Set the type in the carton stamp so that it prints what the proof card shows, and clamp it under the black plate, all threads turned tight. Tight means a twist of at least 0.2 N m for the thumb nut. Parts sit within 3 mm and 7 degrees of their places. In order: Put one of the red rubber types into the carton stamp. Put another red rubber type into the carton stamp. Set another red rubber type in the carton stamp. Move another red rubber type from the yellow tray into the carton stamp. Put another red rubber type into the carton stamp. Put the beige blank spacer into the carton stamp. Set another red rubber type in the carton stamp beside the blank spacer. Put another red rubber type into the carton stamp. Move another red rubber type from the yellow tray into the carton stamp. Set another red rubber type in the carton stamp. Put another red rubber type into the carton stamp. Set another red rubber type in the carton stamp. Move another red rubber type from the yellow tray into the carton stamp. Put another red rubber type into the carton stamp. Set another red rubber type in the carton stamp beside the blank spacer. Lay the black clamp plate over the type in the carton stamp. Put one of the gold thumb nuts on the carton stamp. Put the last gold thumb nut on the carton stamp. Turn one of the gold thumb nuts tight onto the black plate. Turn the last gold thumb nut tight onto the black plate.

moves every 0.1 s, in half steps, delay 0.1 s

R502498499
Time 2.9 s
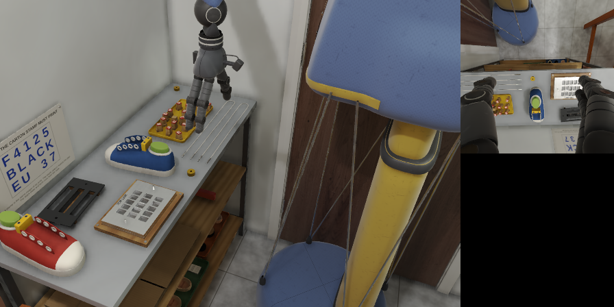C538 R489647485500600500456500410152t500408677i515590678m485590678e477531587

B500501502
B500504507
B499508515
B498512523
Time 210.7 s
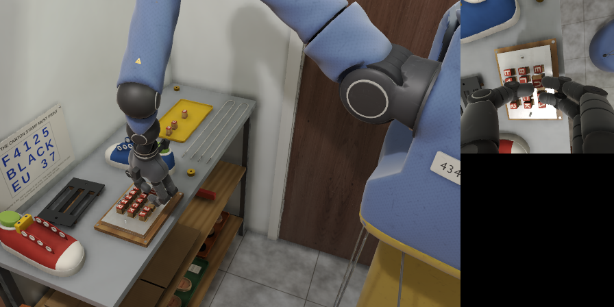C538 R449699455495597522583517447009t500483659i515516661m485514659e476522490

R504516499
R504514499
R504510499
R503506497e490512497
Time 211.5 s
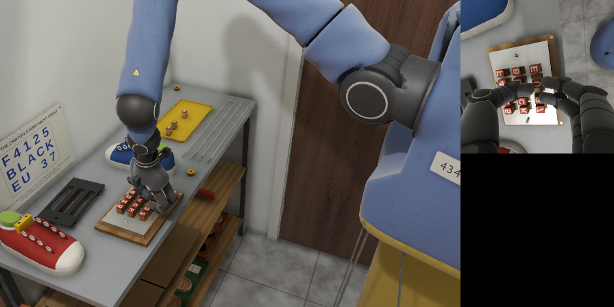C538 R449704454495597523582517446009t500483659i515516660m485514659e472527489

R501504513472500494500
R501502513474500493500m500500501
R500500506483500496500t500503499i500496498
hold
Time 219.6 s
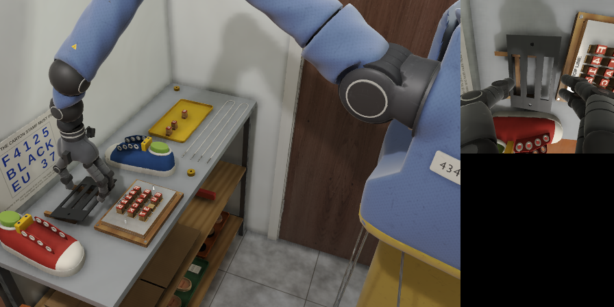C538 R405699459499600500596501471088t500444677i515555678m485555678e474529495

R603498490499504498500e521480511
R566498494e510490503
R525496497501502497500e498504501
R503498501m500501500e494510500
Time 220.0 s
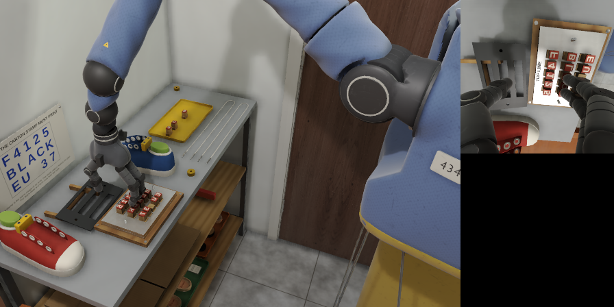C538 R424699457499600499595501467097t500440677i515559678m485559678e480523498

hold
hold
hold
R503490501t500505500i500495500m500495500
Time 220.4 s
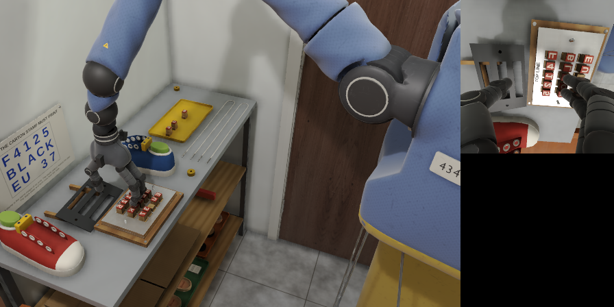C538 R424699457500600500594500467097t500440677i515559678m485559678e480524497

R496484501501500502500
R480484503502498506500
R461490504504498509500t500504500i500497500m500497500
R441494508503496514500t500499500i500499500m500499500
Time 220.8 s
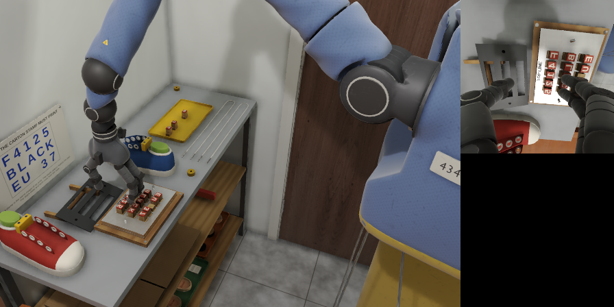C538 R422697458498600501594502467089t500444677i515555678m485555678e480522497

R427496511505496518500t500501500i500496500m500496500
R429496510505496518500t500499500i500501500m500500499
R435498510506496515500i500501500m500501500
R455502507504498511500
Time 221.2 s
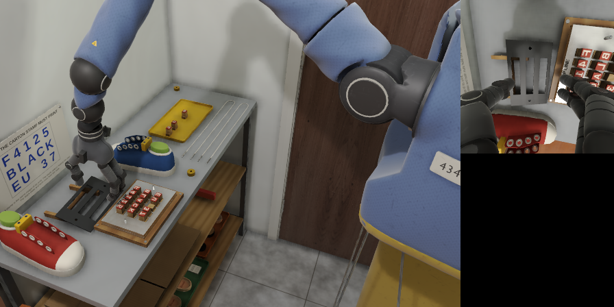C538 R408697460488599503595512470085t500445677i515553678m485552678e478525496

R474508504501498508500e483520494
R490520502500500506500e481526496
R499528503
R503526501
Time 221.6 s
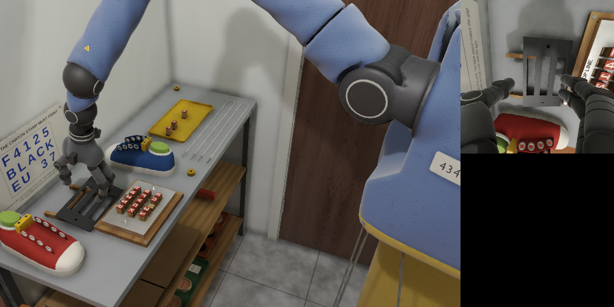C538 R400700461483598505594518472087t500444677i515554678m485554678e475528494

R503516501
R504506499
hold
hold
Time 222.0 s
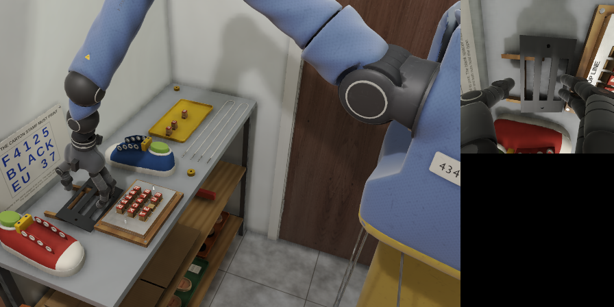C538 R400704461482598505594519471087t500444677i515554678m485554678e473531495

R503496501
hold
hold
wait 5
R500506500500498500500
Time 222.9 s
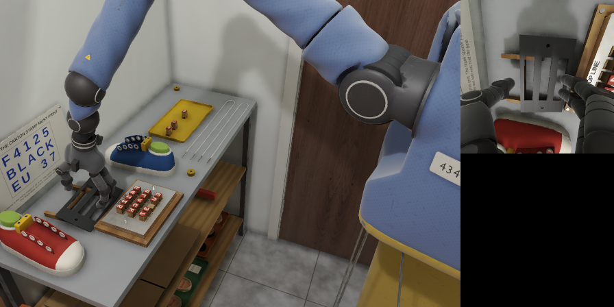C538 R400704461482598505594519471087t500444677i515554678m485554678e473531495

R498514501
R498518501
R498514501500500500500
R498510501
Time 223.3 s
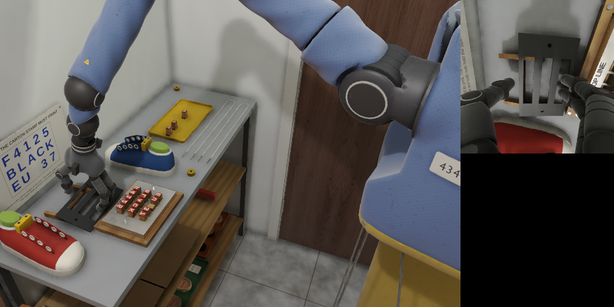C538 R400708461482598505594518472087t500444677i515554678m485554678e471534495

R500506500
R501504502
R501502502
hold
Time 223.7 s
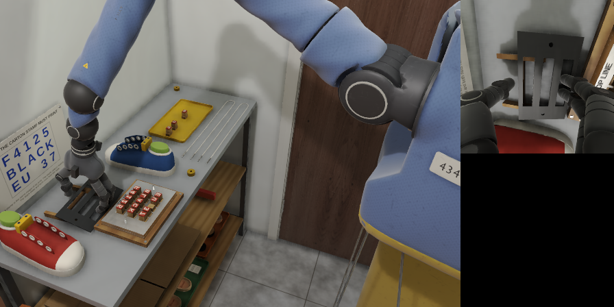C538 R399710461482598505594518472087t500444677i515554678m485554678e470536495

Rt500503500i500496500m500496500
R504500500t500504500i500495500m500495500
R506500500t500504500m500495500
Rt500504499i500495500m500495500
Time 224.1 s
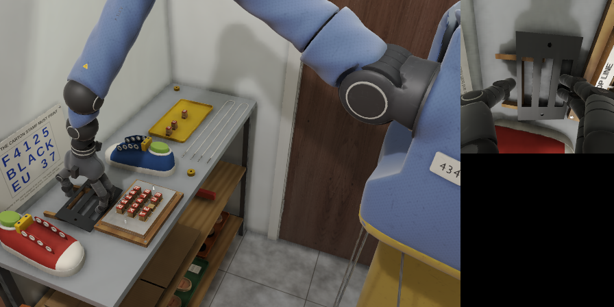C538 R399710461483598505594518472081t500447677i515551678m485551678e470537495

Rt500500499i500499500m500499500
Rt500509499i500493500m500493500
Rt500519498i500486499m500486499
Rt500522497i500483498m500483498
Rt500518497i500486498m500486498
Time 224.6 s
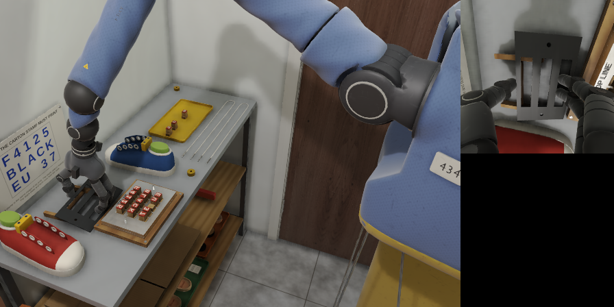C538 R399710461483598505594518472075t500451677i515548678m485548678e470537495

Rt500516498
R503496501501500504500t500514498i500489499m500489499
R503492501502500506500t500512499i500490499m500490499
R500490500503500507500t500511499i500491499m500491499
R498492501501500508500t500510499
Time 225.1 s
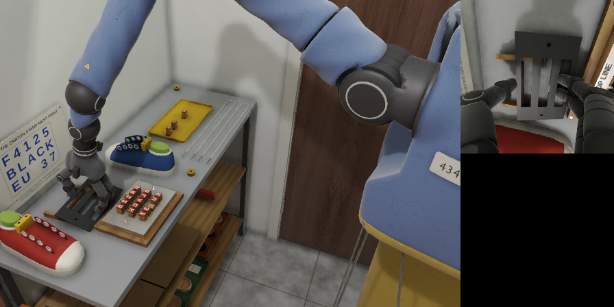C538 R399710461481598506594520472075t500450677i515548678m485548678e470536495

R494492502i500492499m500492499
R491492504
R486492503499500498500
R484494504499500492500
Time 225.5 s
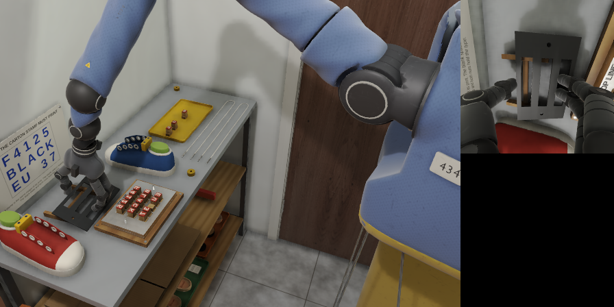C538 R397709462478597506593523472075t500450677i515548678m485548678e470536495

R481494505496500484500t500508499i500494500m500494500
R479498508495500481500t500504499i500497500m500497500
R478504509493500477500t500503500i500497499m500497499
R478504509493500475500t500501500i500498499m500498499
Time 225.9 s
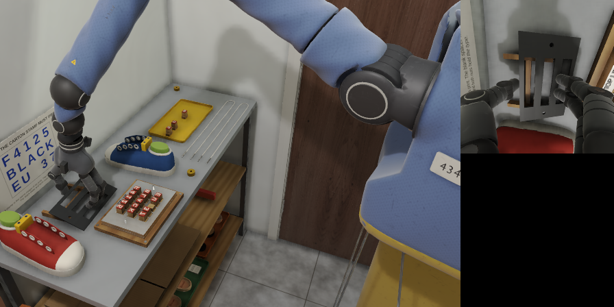C538 R394708463488599504595512472067t500455676i515545678m485545678e469538495

R481504507494500479500t500499500i500499499m500499499
R485500506495500482500
R491500504498500488500t500498500i500502501m500502501
R493502503497500493500t500497501i500504502m500504502
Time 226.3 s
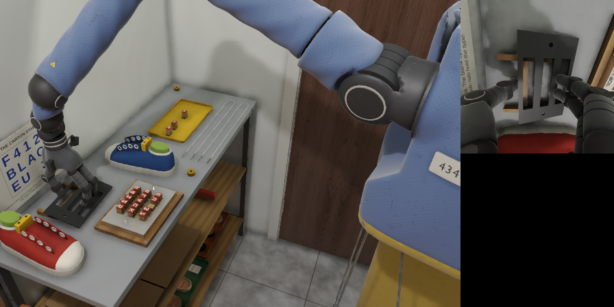C538 R389710464506600499596494472066t500455676i515543677m485543677e464545493

hold
R501500502500500500500i500501500m500501500
hold
R503500501t500495500i500504500m500504500
R500500500t500493499i500507500m500507500
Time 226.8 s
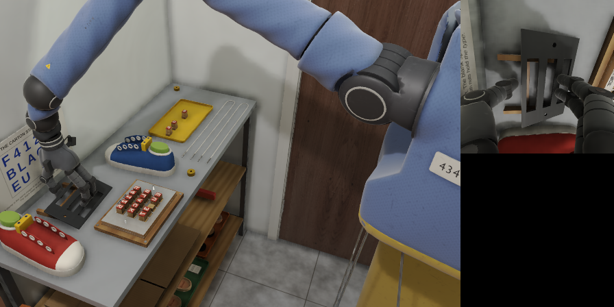C538 R388710464508600498596491472073t500452677i515547678m485547678e463548492

R498498501i500508500m500508500
Rt500497500i500506500m500506500
Rm500504500
R504492500
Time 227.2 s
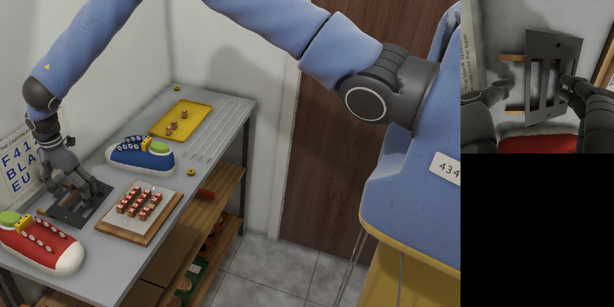C538 R387711465508600498596491472087t500445676i515555678m485555678e462548492

R504486500m500501500
R502480499i500499500m500498500
R503476501t500495500i500503500m500503500
R504474500501500502500t500486500i500512500m500511500
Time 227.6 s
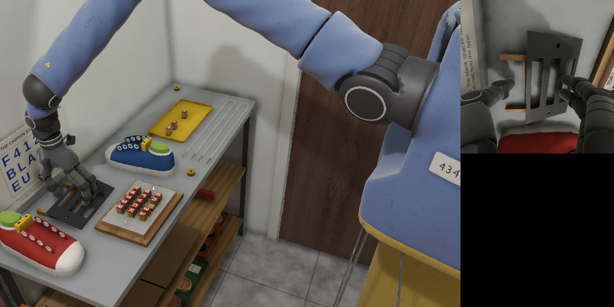C538 R388709464508600498596492472088t500445677i515556678m485556678e463547492

R508474499t500482500i500517500m500517500
R514478497501500504500t500486500
R516482496503500507500
R516486496501500508500e507488502
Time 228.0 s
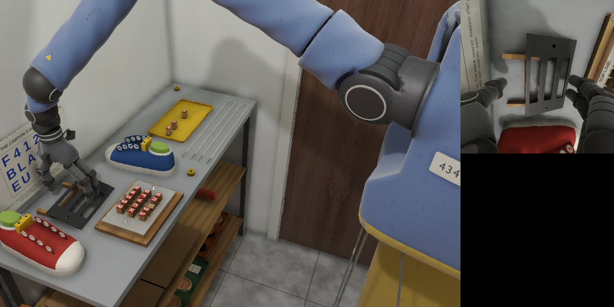C538 R389705464506600498596493472120t500428677i515571678m485571678e465543493

R518490497501500508500e504492500
R516494496502500506500e501500502
R510496498
hold
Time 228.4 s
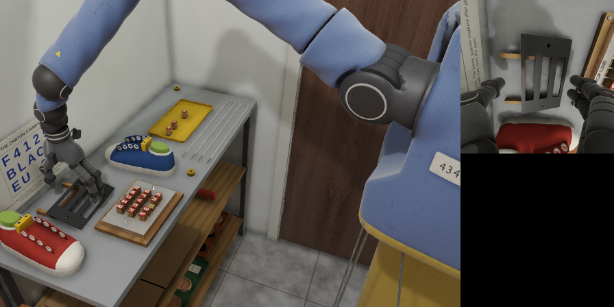C538 R391703463501600500596499472124t500426677i515573678m485573678e468538493

hold
hold
hold
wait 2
R508496499501500504500t500506500i500495500m500495500
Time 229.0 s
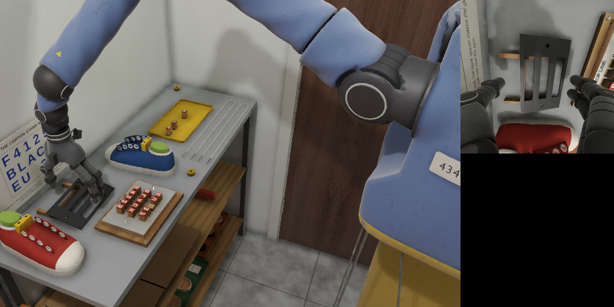C538 R392703463501600500596499472124t500426677i515573678m485573678e468538494

R512498498500498506500
R519498495501498508500i500494500m500494500
R524500495501500508500
R524500495503500507500t500501500
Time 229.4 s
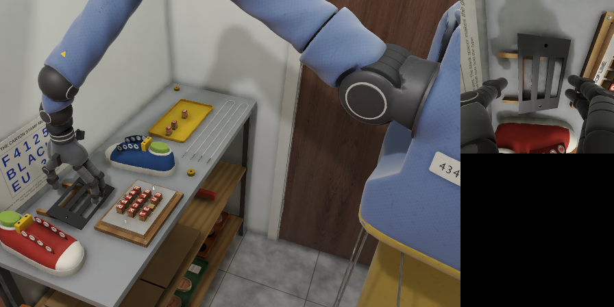C538 R394704463497600501596503473114t500431677i515568678m485568678e469537494

R520502497503500507500t500501500
R513504495502500506500t500499500i500497500m500497500
R508506499t500504501i500494501m500494501
R506510500t500502500i500498500m500498500
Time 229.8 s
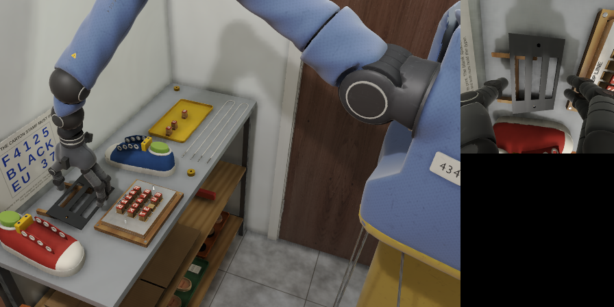C538 R397705462492600503596508473111t500432677i515565678m485565678e471535495

R504510500i500502500m500502500
R502510499
R500508500
R501508502
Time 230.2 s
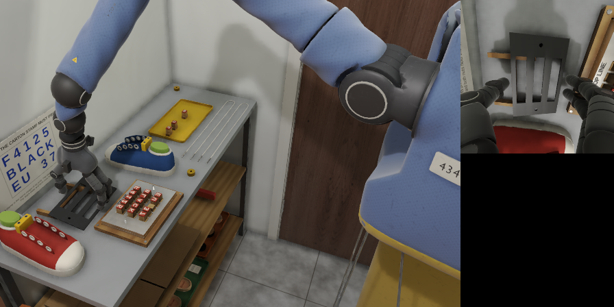C538 R397707462492600503596508473108t500434677i515564678m485564678e470537496

R501506502
R501504502
R502504499
hold
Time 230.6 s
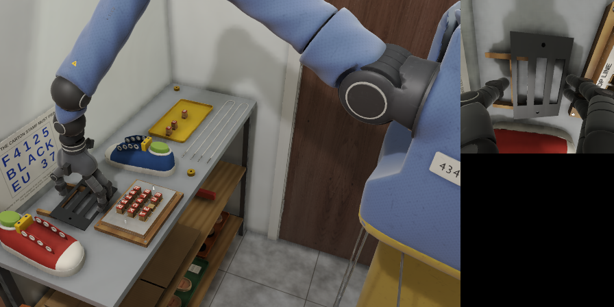C538 R397709462492600503596508473109t500434677i515565678m485565678e469539496

R503498501
hold
hold
hold
R502490499499500498500
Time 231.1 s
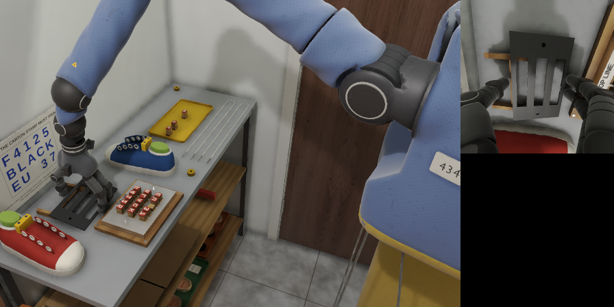C538 R397710462492600503596508473109t500434677i515565678m485565678e468540496

R504482499499500496500t500501500i500499500m500499500
R506472500497500493500t500504500i500497500m500497500
R510470498496500491500t500500499i500499500m500499500
R518474495496500491500t500504500i500497500m500497500
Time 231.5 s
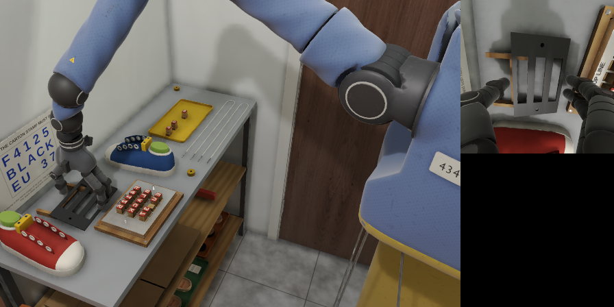C538 R397707462496600501596504472105t500436677i515564678m485564678e469538496

R524482495498500490500t500499500i500499500m500499500
R524490495i500500501
R521496494499500496500i500501500m500501500
R514500497
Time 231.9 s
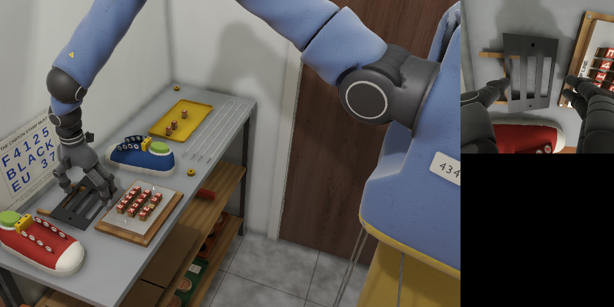C538 R402704460501600500596499472105t500435677i515563678m485563678e470536496

R506504500
R503504501
R501504502
R500502500
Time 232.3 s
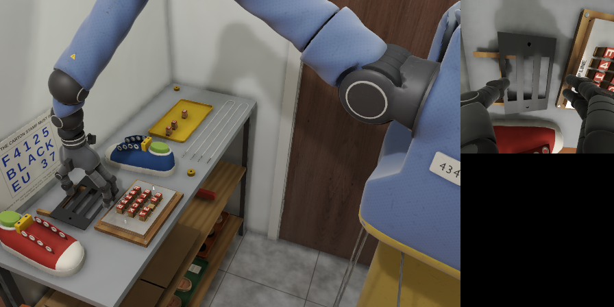C538 R403705460502600499596498472106t500435677i515563678m485563678e470537496

R500502500
R498502501
R499504503
R501504502
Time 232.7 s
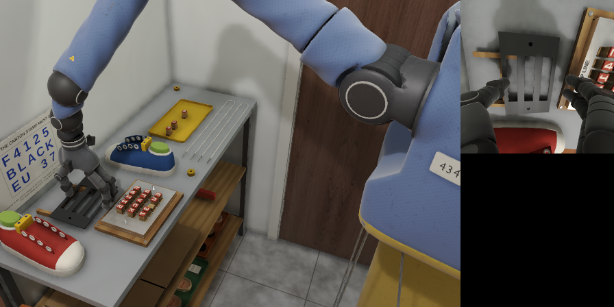C538 R402707460502600499596498472106t500435677i515563678m485563678e470538496

R501502502
R500500500
R503500501
hold
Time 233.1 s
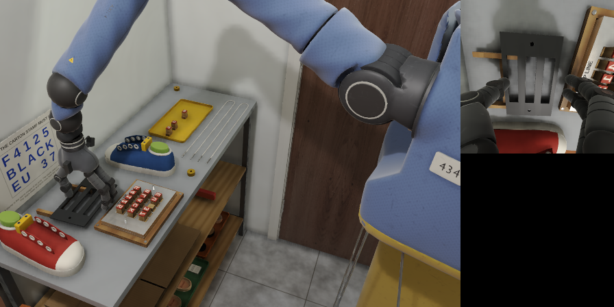C538 R401708461502600499596498472106t500435677i515563678m485563678e469539496

hold
hold
Rt500501500
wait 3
R503498501501500502500
R500498500501500504500
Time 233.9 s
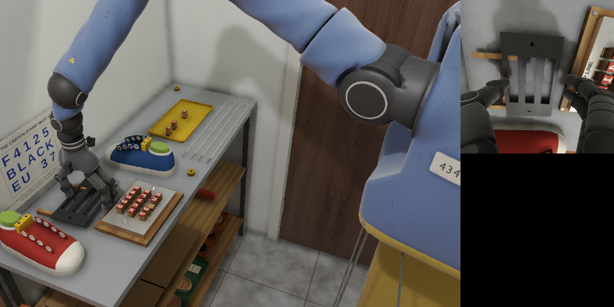C538 R401708461502600500596498472105t500435677i515563678m485563678e469539496

R496498501
R494498502501500504500e491508493
R494500502502500506500
R496502501501500508500
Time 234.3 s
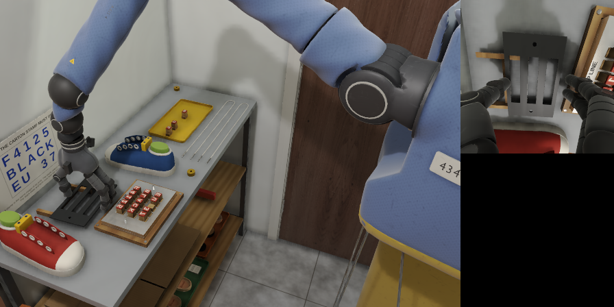C538 R400708461499600501596501473105t500436677i515563678m485563678e469539496

R498504501501500508500t500499500
R499504503502500510500
R501504502503500507500
R503502501502500506500
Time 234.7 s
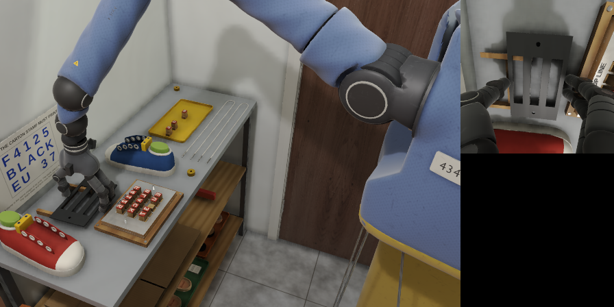C538 R399710461493600502596508473106t500435677i515563678m485563678e469539496

R502500499
hold
hold
hold
R503498501499500498500
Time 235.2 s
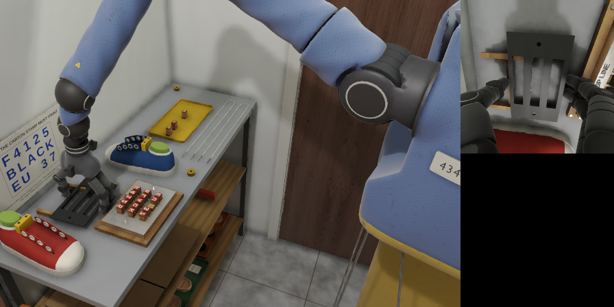C538 R399710461491600503596510473106t500435677i515563678m485563678e469539496

R501498502499500496500
R499500503498500494500
R500500500497500493500t500501500
R500500500497500493500
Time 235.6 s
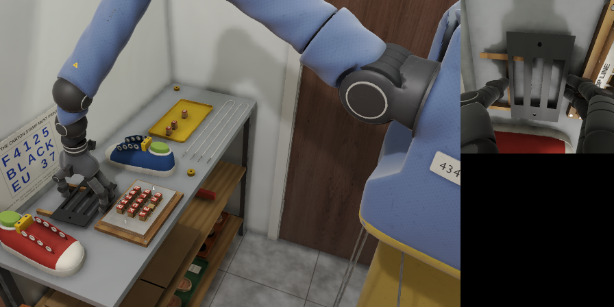C538 R398711462494600502596506473107t500434677i515564678m485564678e468540496

R500498500497500493500i500499500m500499500
R501498502499500492500t500502500
R501496502500500494500
Ri500498500
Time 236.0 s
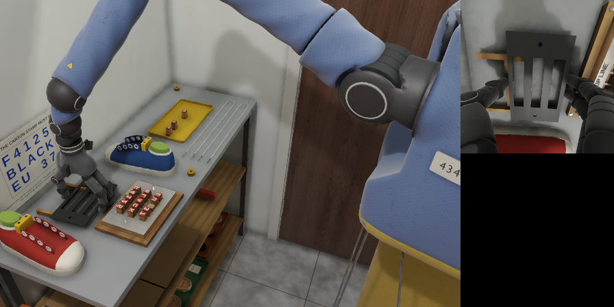C538 R398711462500600501596501473108t500434676i515564678m485564678e467542496

Rt500503500m500498500
Rt500505500i500496500m500496500
Rt500513501i500490501m500490501
Rt500522500i500483501m500483501
Rt500524499i500482500m500482500
Rt500523499
Rt500522499i500483500m500483500
Rt500520500i500484500m500484500
Rt500519500i500486500m500486500
Rt500518500m500487500
Rt500516500i500488500m500488500
R502486499
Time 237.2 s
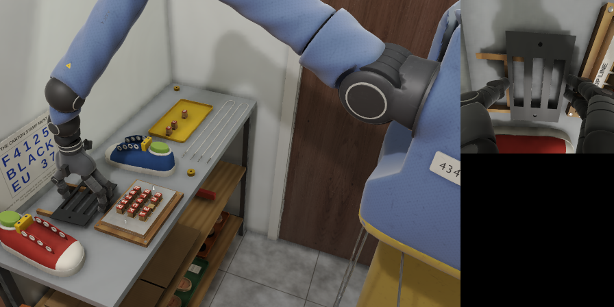C538 R398711462500600501596500472105t500436677i515563678m485563678e467542495

R504474499t500515500
R504456500i500488500m500489500
R506446500
R515450499i500489500
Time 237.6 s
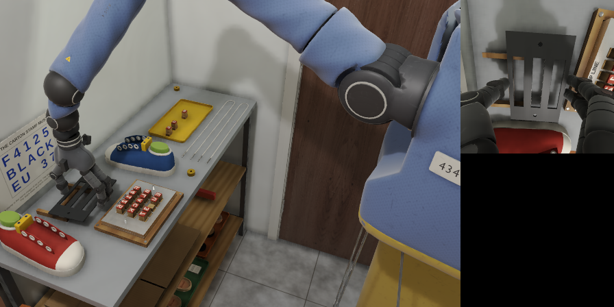C538 R398705462500600500596500472105t500436676i515563678m485563678e469538495

R531462497t500514500
R557480493499502498500
R580490491500506500500e520482512
R599496490500506500500e525478514
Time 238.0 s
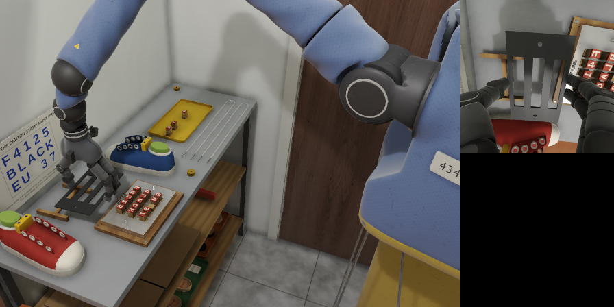C538 R407699460500600500596500471105t500436676i515563678m485563678e474531497

R607496489500506500500e525478516
R606496487500506500500e523480515
R600498487499506498500e518484512
R582498490499504498500
